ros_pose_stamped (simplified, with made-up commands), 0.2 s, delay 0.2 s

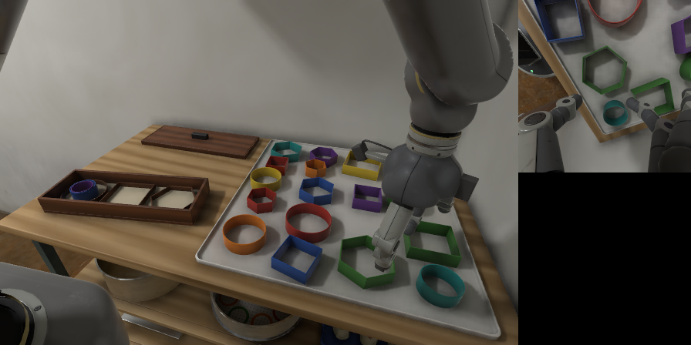R 408 -409 100, 2 0 -100, 86 -51 2, 77, tips 0 -51 176, 30 125 157, 0 49 178, -30 125 157. Base. Camera 15 -272 458, 82 21 -53, 24 -97 -2
pose: {position: {x: 0.4084, y: -0.4087, z: 0.0996}, orientation: {x: 0.870, y: 0.494, z: 0.006, w: 0.006}}
gripper: {position: 0.0772}
thumb: {thumb_x: 0.0000, thumb_y: -0.0513, thumb_z: 0.1759}
index: {index_x: 0.0303, index_y: 0.1248, index_z: 0.1566}
middle: {middle_x: 0.0000, middle_y: 0.0493, middle_z: 0.1781}
ring: {ring_x: -0.0303, ring_y: 0.1248, ring_z: 0.1566}
base: {forward: 0.0000, left: 0.0000, turn_left: 0.000}

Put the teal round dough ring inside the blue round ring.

pose: {position: {x: 0.3993, y: -0.4867, z: 0.0789}, orientation: {x: 0.868, y: 0.497, z: 0.006, w: 0.013}}
gripper: {position: 0.0775}
thumb: {thumb_x: 0.0000, thumb_y: -0.0515, thumb_z: 0.1760}
index: {index_x: 0.0303, index_y: 0.1244, index_z: 0.1571}
middle: {middle_x: 0.0000, middle_y: 0.0492, middle_z: 0.1781}
ring: {ring_x: -0.0303, ring_y: 0.1244, ring_z: 0.1571}
base: {forward: -0.0001, left: 0.0000, turn_left: 0.000}
